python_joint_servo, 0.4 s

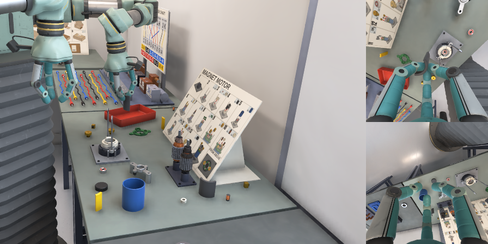R joints 96 29 -83 111 -123 121 132, 441 -97 1082, 0 0 -100, 0 100 0, 24, tips 0 -20 147, 17 10 147, -17 10 147. L joints 94 50 -97 132 -134 112 -22, 396 238 997, 10 12 -99, 38 -92 -7, 3, tips 0 8 146, 10 -6 147, -8 -4 146. Torso joints 416. Base. Camera 1136 -722 1378, -44 83 -36, 87 49 8
right.servo_j([1.675, 0.504, -1.443, 1.934, -2.143, 2.106, 2.298])
right.gripper.move(0.024)
right.move_thumb(0.000, -0.020, 0.147)
right.move_index(0.017, 0.010, 0.147)
right.move_middle(-0.017, 0.010, 0.147)
left.servo_j([1.639, 0.876, -1.690, 2.302, -2.339, 1.949, -0.393])
left.gripper.move(0.003)
left.move_thumb(0.000, 0.008, 0.146)
left.move_index(0.010, -0.006, 0.147)
left.move_middle(-0.008, -0.004, 0.146)
torso.move(0.416)
base.move(0.000, 0.000, 0.000)

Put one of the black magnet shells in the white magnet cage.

right.servo_j([1.675, 0.505, -1.442, 1.937, -2.143, 2.106, 2.300])
left.servo_j([1.447, 0.651, -1.746, 2.314, -2.529, 1.919, -0.122])
left.gripper.move(0.000)
left.move_thumb(0.000, 0.004, 0.144)
left.move_index(0.000, 0.000, 0.141)
left.move_middle(-0.002, -0.004, 0.143)
